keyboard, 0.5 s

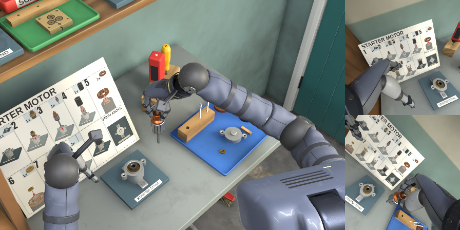R -34 921 809, 0 100 1, -78 0 62, 14, tips 15 33 124, 23 61 126, 5 63 125, -10 43 56, -22 42 51. L -228 937 650, 28 92 27, 69 0 -73, 96, tips 15 12 123, 21 -106 124, 4 -106 125, -13 -107 122, -28 -104 102. Base. Camera 1145, 1 75 66, 100 -1 0

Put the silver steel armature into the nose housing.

R> a61 f4 s64 q15 x14
